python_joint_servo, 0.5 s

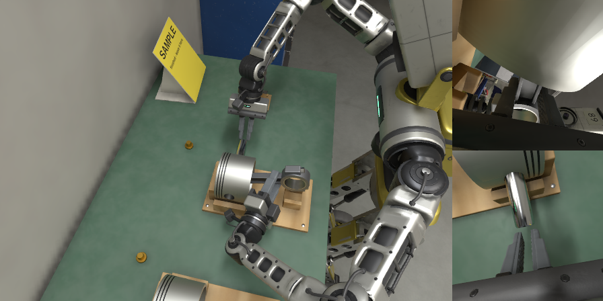R joints 119 18 -128 98 -49 42 146, 440 -1 81, 1 38 -93, 100 -3 0, 12. L joints 82 67 -115 100 5 75 164, 330 158 112, -28 -96 8, 31 -1 95, 29. Torso joints 383. Base. Camera 360 641 878, 13 -58 -81, -98 -20 -1
right.servo_j([2.077, 0.320, -2.235, 1.714, -0.861, 0.733, 2.556])
right.gripper.move(0.012)
left.servo_j([1.426, 1.167, -2.003, 1.752, 0.083, 1.303, 2.856])
left.gripper.move(0.029)
torso.move(0.383)
base.move(0.000, 0.000, 0.000)

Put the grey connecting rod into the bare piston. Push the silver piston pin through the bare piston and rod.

right.servo_j([2.066, 0.259, -2.218, 1.673, -0.850, 0.731, 2.583])
left.servo_j([1.426, 1.168, -2.002, 1.755, 0.087, 1.304, 2.856])
left.gripper.move(0.019)
